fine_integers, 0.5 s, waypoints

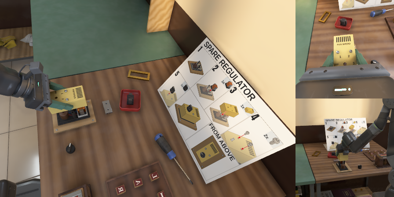R 320 -372 852, 4 -68 -73, -100 -6 0, 59. Camera -70 -470 1363, 52 -27 -81, -30 -95 12
31999,-37221,85157,18439,-17336,7314,5941

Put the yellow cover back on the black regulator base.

31594,-37176,79809,18470,-17320,7318,4963
